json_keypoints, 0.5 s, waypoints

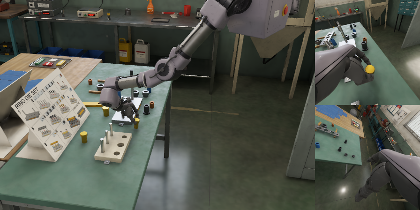R 449 -425 376, 0 0 -100, 100 0 0, 96, tips 15 -12 123, 26 105 124, 5 106 125, -16 106 122, -40 102 103. L 418 313 55, -39 -23 -89, -51 86 0, 14, tips 15 -26 124, 22 -66 125, 5 -45 65, -12 -42 57, -28 -39 52. Base. Camera -495 1273 869, 55 -68 -48, -77 -63 2
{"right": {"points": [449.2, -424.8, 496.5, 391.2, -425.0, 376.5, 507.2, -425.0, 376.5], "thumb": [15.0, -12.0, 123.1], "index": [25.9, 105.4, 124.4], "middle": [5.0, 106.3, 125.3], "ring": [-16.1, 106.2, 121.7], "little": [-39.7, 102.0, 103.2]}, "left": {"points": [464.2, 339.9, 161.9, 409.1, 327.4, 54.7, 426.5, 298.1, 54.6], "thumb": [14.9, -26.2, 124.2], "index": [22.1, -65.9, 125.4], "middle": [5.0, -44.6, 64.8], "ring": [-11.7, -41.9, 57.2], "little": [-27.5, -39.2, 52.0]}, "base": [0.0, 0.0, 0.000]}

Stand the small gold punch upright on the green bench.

{"right": {"points": [449.3, -424.8, 496.5, 391.2, -424.9, 376.5, 507.2, -424.8, 376.5]}, "left": {"points": [465.9, 340.3, 154.5, 412.6, 321.0, 48.3, 422.8, 303.8, 48.2], "thumb": [16.2, -33.1, 122.9], "index": [21.8, -59.7, 123.8], "middle": [5.0, -44.7, 64.8], "ring": [-11.5, -41.6, 57.5], "little": [-27.2, -38.9, 52.3]}, "base": [0.0, 0.1, 0.000]}
